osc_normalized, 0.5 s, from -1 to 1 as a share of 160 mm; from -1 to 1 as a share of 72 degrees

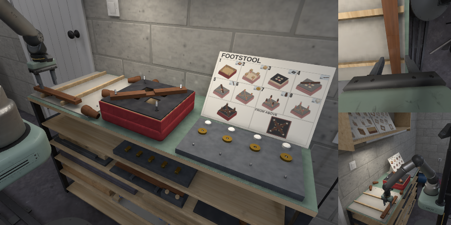R 398 347 80, 0 0 -100, -100 -1 0, 58. Base. Camera -92 -617 457, 76 42 -51, 49 -87 2

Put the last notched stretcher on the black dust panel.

[0.003, -0.014, -0.209, 0.000, 0.000, 0.000, -0.06, 0.000, 0.000, 0.000]
